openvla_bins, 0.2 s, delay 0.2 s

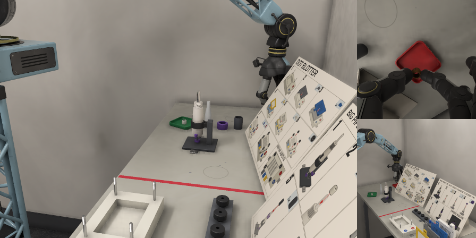R 339 -52 1198, -1 94 34, 85 -17 50, 11, tips 0 -18 175, 30 94 176, 0 16 178, -30 95 177. Base. Camera 1250, 0 -94 -34

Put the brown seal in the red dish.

128 137 131 128 128 128 0 128 128 128 128 128 128 128 128 128 128 128 128 128 128 128
